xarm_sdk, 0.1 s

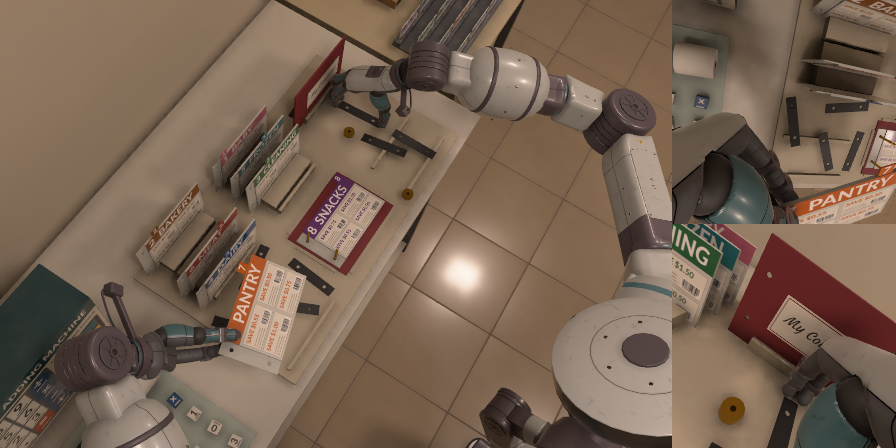R 862 -316 28, 0 0 -100, 98 20 0, 99, tips 21 -2 153, 30 117 155, 6 117 154. L 678 307 214, -57 -79 -23, -23 -12 97, 0, tips 21 -47 153, 30 -67 155, 6 -68 155. Base. Camera 413 494 1386, 20 -37 -91, -76 -64 9
right.set_servo_cartesian([862.5, -316.3, 27.6, -179.9, -0.1, 101.6])
right.set_gripper_position(704)
right.move_thumb(21.1, -1.7, 153.0)
right.move_index(29.7, 117.5, 154.8)
right.move_middle(5.9, 117.2, 153.8)
left.set_servo_cartesian([677.7, 307.4, 214.1, 103.5, -6.4, -37.4])
left.set_gripper_position(0)
left.move_thumb(21.2, -47.2, 153.3)
left.move_index(30.2, -67.2, 154.7)
left.move_middle(5.9, -67.9, 154.5)
base.move(0.0, 0.0, 0.0)

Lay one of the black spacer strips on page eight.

right.set_servo_cartesian([861.1, -316.6, 24.2, -179.8, -0.1, 101.6])
right.set_gripper_position(706)
right.move_thumb(21.2, -2.3, 153.0)
right.move_index(29.7, 117.7, 154.8)
right.move_middle(5.9, 117.6, 154.0)
left.set_servo_cartesian([677.8, 307.5, 214.2, 103.5, -6.4, -37.4])
left.move_thumb(20.3, -58.2, 149.9)
left.move_index(29.5, -60.5, 152.4)
left.move_middle(6.3, -63.1, 152.4)
base.move(0.1, -0.1, 0.0)
